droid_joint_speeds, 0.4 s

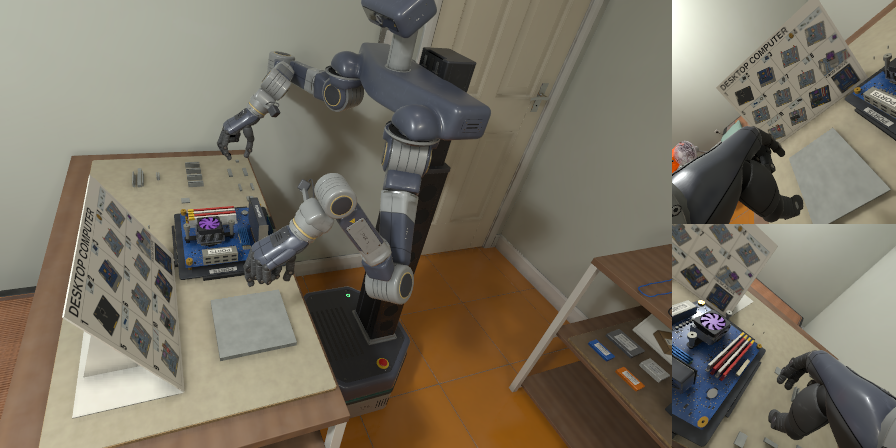R joints 60 89 -82 129 60 -83 69, 412 -179 197, -1 0 -100, 100 0 -1, 36, tips 15 21 124, 24 73 125, 6 72 125, -10 40 66, -21 39 60. L joints 63 40 -37 116 40 -106 0, 434 348 181, 0 0 -100, -100 0 0, 40, tips 15 -9 124, 15 -84 126, 6 -44 74, -10 -40 66, -21 -39 60. Torso joints 540. Base. Camera 601 965 797, -35 -73 -58, -93 34 14

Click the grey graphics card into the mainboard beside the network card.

[0.92, -0.17, -0.05, -0.26, 0.20, 0.53, -1.08, 0.62, 0.000, 0.000, 0.000, 0.000, 0.000, 0.000, 0.000, 0.000, 0.000, 0.000, 0.000, 0.000, 0.000, 0.000, 0.000, 0.00, -0.01, -0.01, 0.00, -0.01, 0.01, -0.01, 0.59, 0.000, 0.000, 0.000, 0.000, 0.000, 0.000, 0.000, 0.000, 0.000, 0.000, 0.000, 0.000, 0.000, 0.000, 0.000, 0.004, 0.000, 0.000, 0.000]
